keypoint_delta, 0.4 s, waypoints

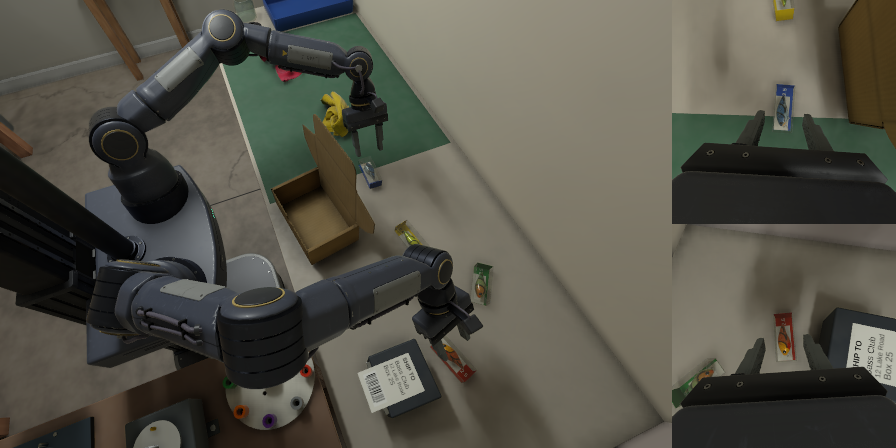R 211 730 107, 35 82 -45, -79 0 -61, 55. L 61 722 629, 13 91 -40, -95 0 -31, 54. Base. Camera 820, -4 88 48, 100 4 0

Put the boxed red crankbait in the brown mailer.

R509520488501500501502500500 L501500500500500499500500499 B500500500
